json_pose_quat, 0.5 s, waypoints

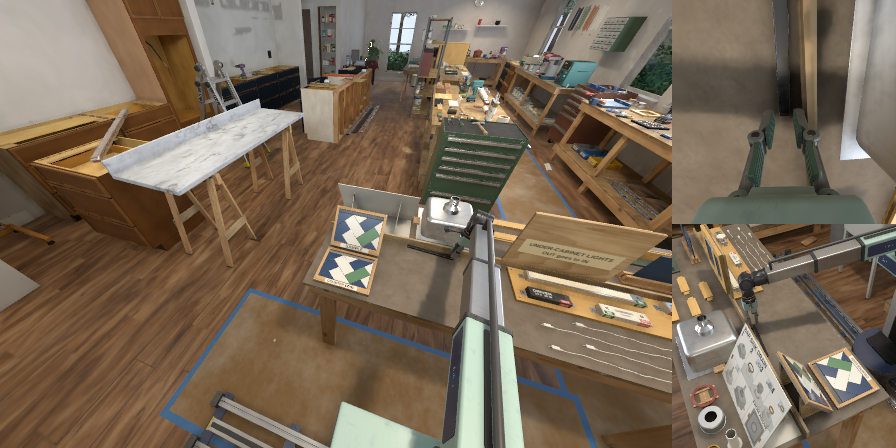R 913 -134 848, 1 14 -99, 100 -9 0, 24. Base. Camera 35 196 1685, 71 23 -66, 31 -95 0
{"arm": {"position": [0.913, -0.134, 0.848], "rotation": [0.048, -0.736, -0.673, -0.051], "gripper": 0.024}, "base": [0.000, 0.000, 0.000]}

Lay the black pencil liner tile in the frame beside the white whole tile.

{"arm": {"position": [0.913, -0.134, 0.825]}}
